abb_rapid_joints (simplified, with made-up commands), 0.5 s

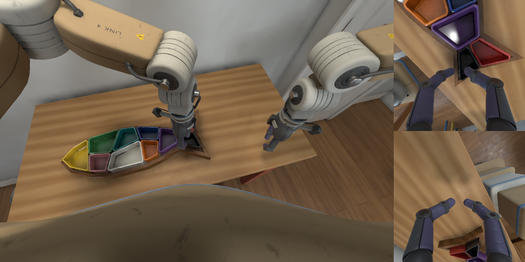R joints 100 33 -118 127 -67 -7 21, 292 -236 959, 0 0 -100, -94 35 0, 16, tips 0 -16 146, 0 16 147. L joints 97 -6 -112 98 -67 5 -2, 300 35 957, -3 0 -100, 96 -27 -3, 18, tips 0 18 146, 0 -17 146. Torso joints 600. Base. Head 0 63. Camera 81 -2 1449, 45 0 -89, 0 -100 0
T_ROB_R: MoveAbsJ [100.2,33.0,-117.5,127.1,-67.3,-6.6,21.1], v10, fine, tool0;
T_ROB_R: g_MoveTo 15.9;
T_ROB_R: Set_thumb [0.0,-16.4,145.7];
T_ROB_R: Set_index [0.0,16.1,146.6];
T_ROB_L: MoveAbsJ [97.5,-5.9,-111.5,98.3,-66.5,5.1,-1.9], v10, fine, tool0;
T_ROB_L: g_MoveTo 18.0;
T_ROB_L: Set_thumb [0.0,17.6,145.7];
T_ROB_L: Set_index [0.0,-16.9,146.4];
Set_torso [599.8];
Set_base [0.0,0.0,0.0];
Set_head [-0.1,62.9];

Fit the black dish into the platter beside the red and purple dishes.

T_ROB_R: MoveAbsJ [99.9,33.0,-117.6,126.9,-67.2,-6.9,21.0], v10, fine, tool0;
T_ROB_R: g_MoveTo 16.0;
T_ROB_R: Set_thumb [0.0,-16.5,145.7];
T_ROB_R: Set_index [0.0,16.2,146.5];
T_ROB_L: MoveAbsJ [105.2,15.7,-110.4,120.8,-68.5,4.6,-2.3], v300, fine, tool0;
T_ROB_L: g_MoveTo 29.7;
T_ROB_L: Set_thumb [0.0,23.6,145.7];
T_ROB_L: Set_index [0.0,-22.8,146.4];
Set_torso [601.5];
